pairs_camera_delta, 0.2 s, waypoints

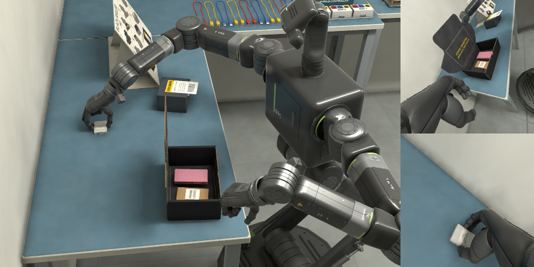R -354 -29 1835, -1 77 64, -99 8 -11, 39, tips 15 18 124, 23 72 126, 7 73 125, -9 40 61, -21 40 55. L 101 209 1325, -1 77 64, 79 40 -46, 30, tips 15 -24 124, 24 -69 125, 7 -69 125, -10 -40 66, -22 -39 59. Base. Camera 1175, 1 -77 -64

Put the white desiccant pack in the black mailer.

R: position x=+0 y=+0 z=+0 grip=-15 thumb thumb_x=+1 thumb_y=+14 thumb_z=-3 index index_x=-1 index_y=-8 index_z=-1 middle middle_x=+0 middle_y=-8 middle_z=-2 ring ring_x=+0 ring_y=+0 ring_z=-3 little little_x=+0 little_y=+0 little_z=-2 | L: grip=+1 thumb thumb_x=+0 thumb_y=+0 thumb_z=+0 index index_x=+0 index_y=+0 index_z=+0 middle middle_x=+0 middle_y=+0 middle_z=+0 ring ring_x=+0 ring_y=+0 ring_z=+0 little little_x=+0 little_y=+0 little_z=+0 | base forward=+0 left=+0 turn_left=+0.0
